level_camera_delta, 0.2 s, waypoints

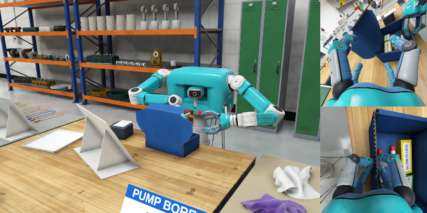R 136 596 1543, 24 82 -51, -97 16 -21, 1, tips 0 -6 116, 10 0 118, 0 9 118, -9 0 117. L 222 465 1356, -93 18 32, 29 -20 94, 91, tips 0 52 123, 52 0 123, 0 -52 123, -52 0 123. Base. Camera 1454, -1 26 96, 100 2 0

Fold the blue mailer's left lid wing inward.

R500499500499500501499t500507495i476503481m499476480r522503482 L503502493536490477501t500499500i500500500m500499500r500500500
